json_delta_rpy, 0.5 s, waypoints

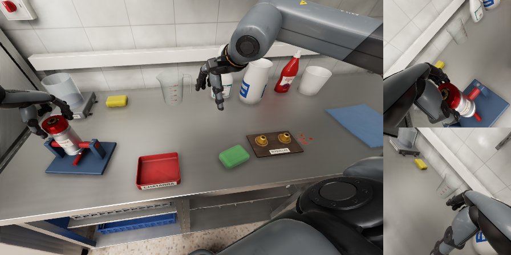R 481 -253 226, 0 0 -100, 100 5 0, 96, tips 17 -13 122, 29 106 123, 6 107 125, -18 107 121. L 590 202 183, -2 1 -100, -78 63 2, 65, tips 17 -6 124, 27 -87 125, 6 -87 125, -13 -40 66. Base. Head -24 46. Camera 124 -33 512, 64 -28 -72, -40 -92 0

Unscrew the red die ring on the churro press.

{"right": {"position": {"x": 0.2, "y": 0.0, "z": -0.1}, "thumb": {"thumb_x": 0.0, "thumb_y": 0.1, "thumb_z": 0.0}}, "left": {"position": {"x": 0.2, "y": 0.2, "z": 1.5}, "rotation": {"roll": -1.1, "pitch": 0.0, "yaw": -56.0}, "grip": 0.69, "thumb": {"thumb_x": 0.2, "thumb_y": 0.3, "thumb_z": 0.0}, "index": {"index_x": 0.5, "index_y": -0.3, "index_z": -0.1}, "middle": {"middle_x": 0.0, "middle_y": -0.2, "middle_z": 0.0}, "ring": {"ring_x": -0.1, "ring_y": 0.2, "ring_z": -0.1}}, "head": {"pan": 0.2, "tilt": -0.1}}
